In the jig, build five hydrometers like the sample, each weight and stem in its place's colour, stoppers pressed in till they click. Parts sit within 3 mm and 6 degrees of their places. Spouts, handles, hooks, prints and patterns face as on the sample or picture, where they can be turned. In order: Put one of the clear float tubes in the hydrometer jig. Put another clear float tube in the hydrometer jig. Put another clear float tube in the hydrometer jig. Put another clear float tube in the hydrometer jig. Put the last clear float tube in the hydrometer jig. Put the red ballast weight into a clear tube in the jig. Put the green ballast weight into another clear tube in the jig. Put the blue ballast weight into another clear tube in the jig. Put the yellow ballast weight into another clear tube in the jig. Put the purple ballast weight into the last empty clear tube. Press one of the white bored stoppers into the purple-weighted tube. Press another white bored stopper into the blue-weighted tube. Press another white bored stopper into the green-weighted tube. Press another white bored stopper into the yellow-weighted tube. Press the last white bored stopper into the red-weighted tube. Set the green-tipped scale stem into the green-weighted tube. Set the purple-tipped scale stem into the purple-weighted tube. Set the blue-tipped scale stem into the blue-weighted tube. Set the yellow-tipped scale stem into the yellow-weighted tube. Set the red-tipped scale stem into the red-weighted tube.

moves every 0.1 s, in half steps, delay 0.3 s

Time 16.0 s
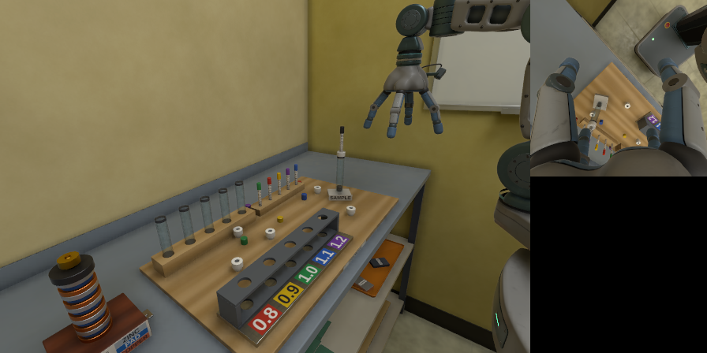C521 R595539441500600500438500421160t500407658i593500658m500593658r407500658e631483381

hold
R500494500
R500480500e500482500
R500464500e500464500
R500450500e498454499
R500448500e498454496
R498448499e498454499
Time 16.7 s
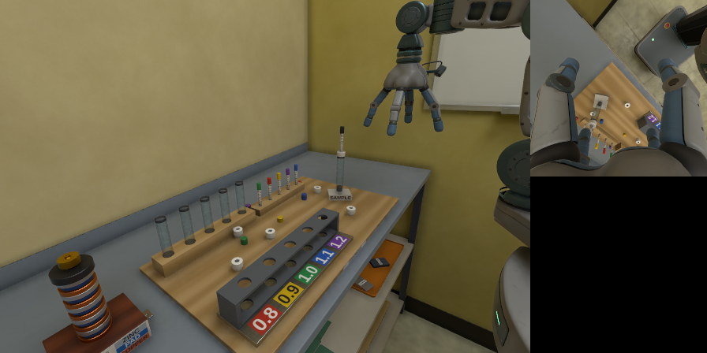C521 R595535441500600500438500421160t500407658i593500658m500593658r407500658e631479381

R500458500e502456504
R500474500e504468505
hold
hold
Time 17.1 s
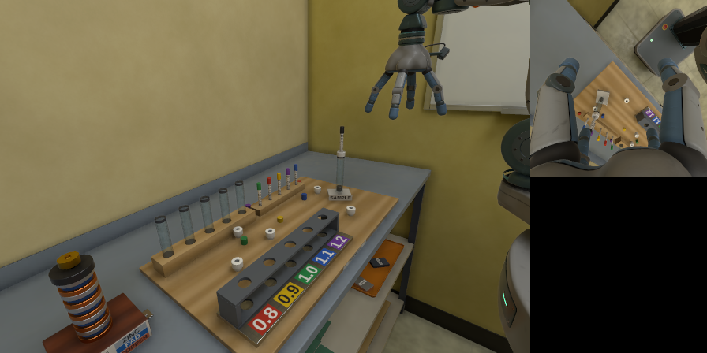C521 R595525441500600500438500421160t500407658i593500658m500593658r407500658e631469381

hold
hold
hold
B508500500
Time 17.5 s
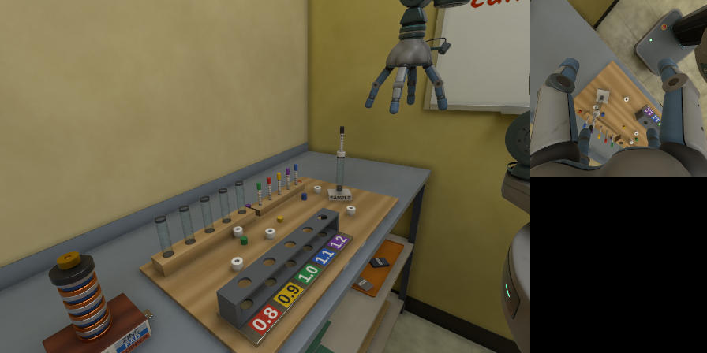C521 R595524441500600500438500421160t500407658i593500658m500593658r407500658e631468381

B522500500
B537500500
B547500500
B551500500
B548500500
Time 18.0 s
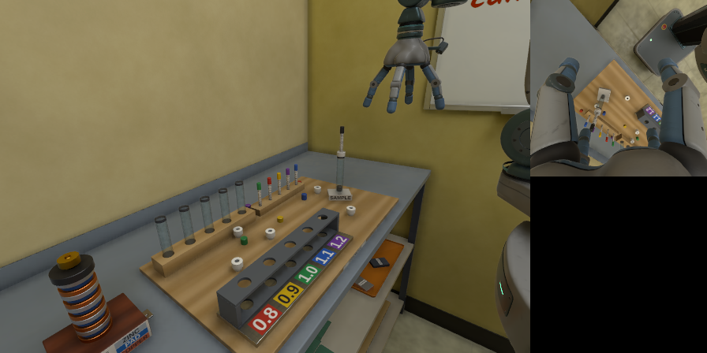C521 R588524447500600500438500421160t500407658i593500658m500593658r407500658e624468387

B538500500
B524500500
hold
hold
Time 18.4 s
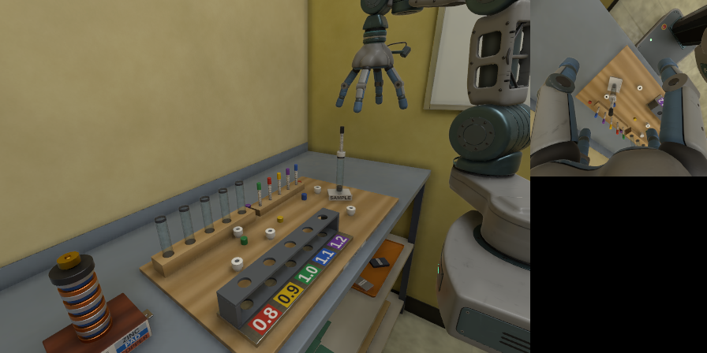C521 R573524459500600500438500421160t500407658i593500658m500593658r407500658e608468400

R490502493t500502500i498500500m500498500r502500500e512504515 B500500500
R471510490t500512500i488500500m500488500r512500500e520508528
R457516485e515514534
R451520476t500511499i489500499m500489499r511500499
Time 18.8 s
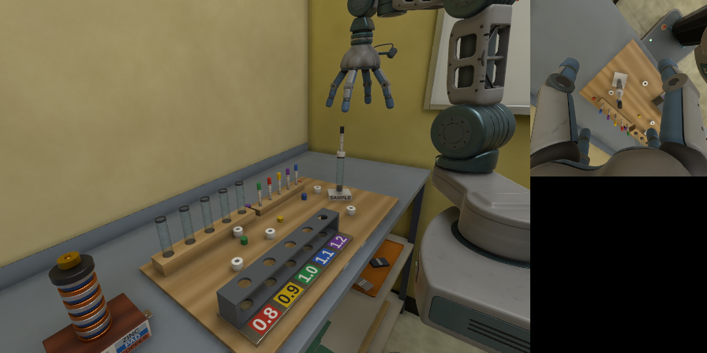C521 R570524460500600500438500421160t500407658i593500658m500593658r407500658e607468402

R441522472t500511499i490500499m500490499r510500499
R433526471t500512500i489500500m500489500r511500500
R430526472t500513500i488500500m500488500r512500500
R431526470t500513500i488500500m500488500r512500500
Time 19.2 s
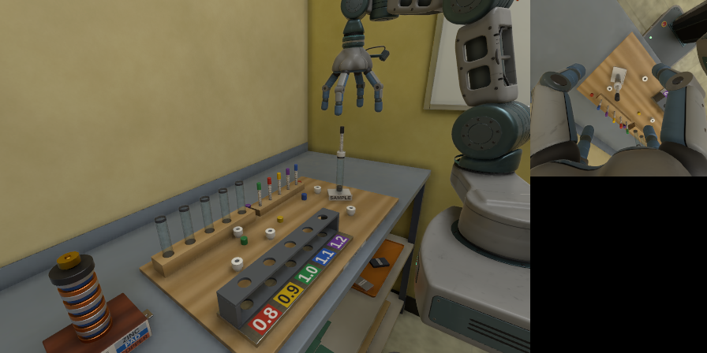C521 R560527457501600500438501421140t500421657i580500658m500580658r420500658e608472409

R430524472t500512500i488500500m500488500r512500500
R430524472t500512500i488500500m500488500r512500500
R431524470500504500500t500512500i488500500m500488500r512500500
R434522472500510500500t500512500i488500500m500488500r512500500
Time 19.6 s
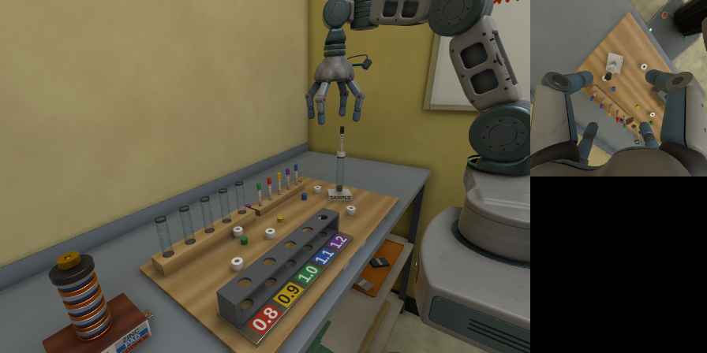C521 R545532451501600500438500421110t500437657i567500657m500566657r434500657e600477412

R436520473499516502500t500512500i488500500m500488500r512500500
R437520475499520502500t500512500i488500500m500488500r512500500
R440520474502522501500t500512500i488500500m500488500r512500500
R440520474502524501500t500512500i488500500m500488500r512500500
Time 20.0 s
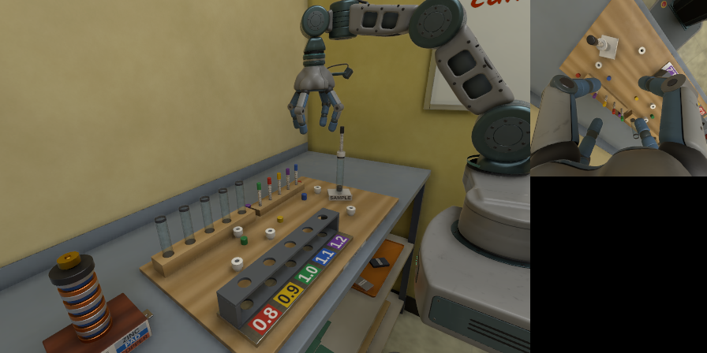C521 R531537445501600500434500425082t500452657i553500658m500553658r447500658e590481413

R440520474500526500500t500505500i488500500m500487500r513500500
R437520475500526500500t500504500i495500500m500495500r505500500
R437520475502524501500t500502500i494500500m500494500r506500500
R440520474502524501500t500503499i496500499m500496499r504500499
